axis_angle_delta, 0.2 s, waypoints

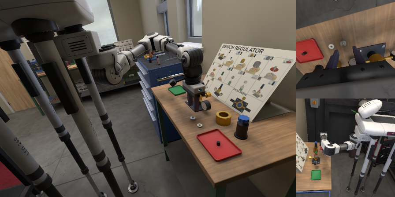R 580 -133 925, 0 1 -100, 1 100 1, 43. Base. Camera 309 -633 1282, 12 88 -46, 96 -22 -17

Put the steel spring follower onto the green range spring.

position: -0.6 -0.7 -2.4; rotation: -0.98 -0.15 -0.10 0.2
base: 0.0 0.0 0.0
